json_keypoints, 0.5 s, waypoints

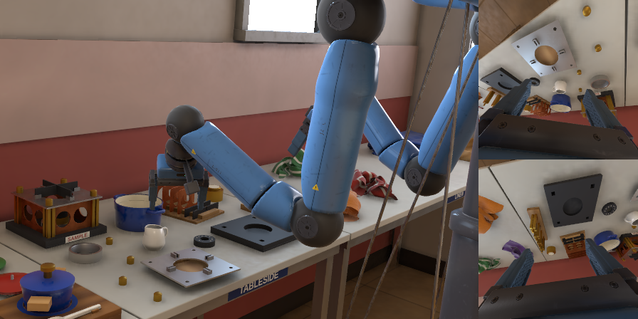R 568 -158 265, 48 13 -87, -26 97 0, 94. L 455 308 198, 44 -22 -87, 43 90 -1, 94. Base. Camera -689 996 613, 78 -58 -23, -58 -81 7
{"right": {"points": [510.3, -173.0, 368.5, 583.1, -213.0, 264.9, 553.8, -102.9, 264.5]}, "left": {"points": [402.4, 334.2, 302.4, 479.7, 359.7, 197.3, 430.5, 256.8, 198.1]}, "base": [0.0, 0.0, 0.000]}

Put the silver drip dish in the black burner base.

{"right": {"points": [511.3, -172.4, 368.0, 583.9, -212.5, 264.3, 554.7, -102.3, 263.9]}, "left": {"points": [562.3, 384.7, 216.6, 611.5, 440.9, 106.7, 612.8, 326.9, 108.2]}}
